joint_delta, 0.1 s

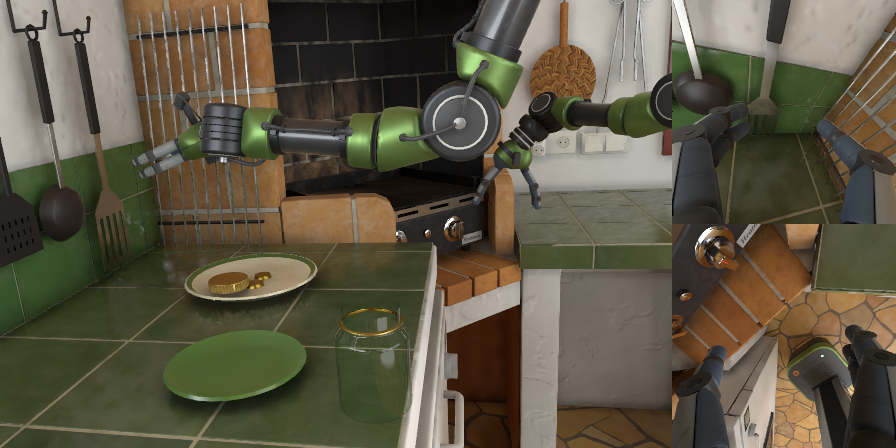R joints 8 7 84 41 -66 107, 581 -222 967, 15 2 -99, -59 -80 -11, 126, tips 0 -75 146, 12 74 147, -12 74 147. L joints 43 16 80 77 -55 31, 665 593 1179, 84 45 -29, 51 -84 17, 76, tips 0 46 146, 12 -47 147, -12 -47 147. Torso joints 838. Camera -376 878 1299, 82 -51 -25, -54 -84 -7

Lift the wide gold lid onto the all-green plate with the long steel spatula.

R500500500500500500500 L447470466617695265479t500488500i500512500m500512500
